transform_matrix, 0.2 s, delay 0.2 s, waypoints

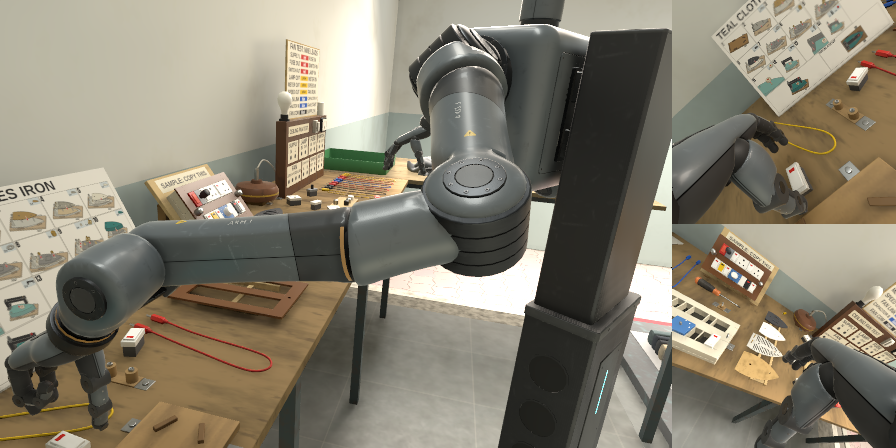R 541 -301 231, -2 0 -100, 94 34 -2, 96, tips 17 -13 122, 29 106 123, 6 107 125, -18 107 121. L 207 705 78, 0 -1 -100, -88 -48 0, 72, tips 17 -2 124, 28 -91 125, 6 -91 125, -13 -40 67. Base. Camera -320 778 463, 70 -65 -30, -67 -74 6
right matrix: -0.342 0.939 -0.017 0.541 0.939 0.343 0.001 -0.301 0.007 -0.016 -1.000 0.231; gripper: 0.096; thumb: 0.017 -0.013 0.122; index: 0.029 0.106 0.123; middle: 0.006 0.107 0.125; ring: -0.018 0.107 0.121
left matrix: 0.480 -0.877 -0.002 0.207 -0.877 -0.480 -0.005 0.705 0.003 0.004 -1.000 0.078; gripper: 0.072; thumb: 0.017 -0.002 0.124; index: 0.028 -0.091 0.125; middle: 0.006 -0.091 0.125; ring: -0.013 -0.040 0.067
base: 0.000 0.000 0.000

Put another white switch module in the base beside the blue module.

right matrix: -0.355 0.935 -0.012 0.540 0.935 0.355 -0.005 -0.302 0.000 -0.013 -1.000 0.231; index: 0.029 0.106 0.124; middle: 0.006 0.106 0.125
left matrix: 0.481 -0.876 -0.003 0.205 -0.876 -0.481 -0.003 0.709 0.002 0.004 -1.000 0.072; gripper: 0.067; thumb: 0.017 -0.005 0.124; index: 0.027 -0.086 0.125; middle: 0.006 -0.086 0.125
